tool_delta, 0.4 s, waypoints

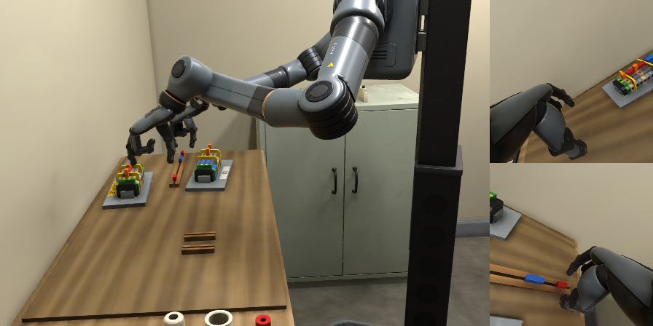R -225 482 1621, 0 100 1, -93 0 36, 23, tips 17 19 123, 26 74 125, 6 44 75, -13 40 66. L -237 373 1131, -1 100 0, 99 1 15, 46, tips 16 -3 123, 27 -89 125, 6 -44 74, -13 -40 66. Base. Camera 546, -1 33 94, 100 5 0

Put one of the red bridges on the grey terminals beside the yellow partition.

R501507526500500500490t500507500i500493500m500500499r500500499 L500500500500501500501t500500500i500500500m500500500r500500500 B500500500
